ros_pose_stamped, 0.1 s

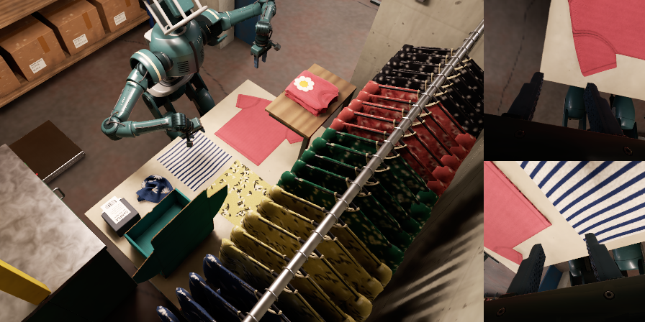R 373 -229 133, -4 47 -88, -45 -79 -40, 50. L 348 263 232, 0 1 -100, 0 -100 -1, 50. Base. Camera 1178 -892 1501, -33 42 -84, 76 65 3
right_pose: {position: {x: 0.3727, y: -0.2286, z: 0.1328}, orientation: {x: -0.944, y: 0.221, z: 0.074, w: 0.232}}
right_gripper: {position: 0.0498}
left_pose: {position: {x: 0.3483, y: 0.2626, z: 0.2324}, orientation: {x: -1.000, y: -0.001, z: -0.002, w: 0.003}}
left_gripper: {position: 0.0499}
base: {forward: 0.0000, left: 0.0000, turn_left: 0.000}

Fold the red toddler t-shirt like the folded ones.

right_pose: {position: {x: 0.3763, y: -0.1812, z: 0.1269}, orientation: {x: -0.959, y: 0.173, z: 0.082, w: 0.211}}
left_pose: {position: {x: 0.3482, y: 0.2629, z: 0.2322}, orientation: {x: -1.000, y: -0.001, z: -0.002, w: 0.002}}
base: {forward: -0.0001, left: -0.0002, turn_left: 0.000}
